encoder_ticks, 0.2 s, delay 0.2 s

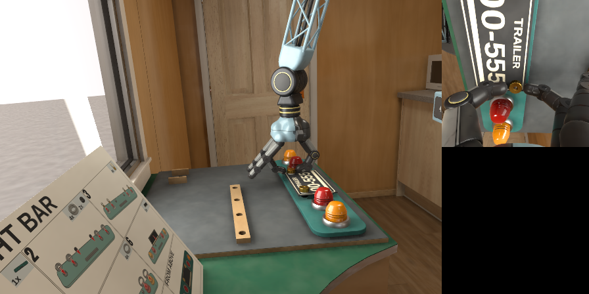R joints 0 36 -10 127 19 18 -39, 565 -69 43, 1 0 -100, 97 23 1, 29, tips 0 -27 158, 30 124 157, 0 25 160, -30 123 159. Torso joints 592. Base. Camera 550 847 381, 24 -94 -26, -97 -22 -9
2045,2457,1939,3488,2266,2257,1602,29,0,-27,158,30,124,157,0,25,160,-30,123,159,592,0,0,2048

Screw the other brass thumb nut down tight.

2080,2452,1983,3488,2183,2254,1480,24,0,-24,158,30,124,157,0,21,160,-30,125,156,592,0,0,2048
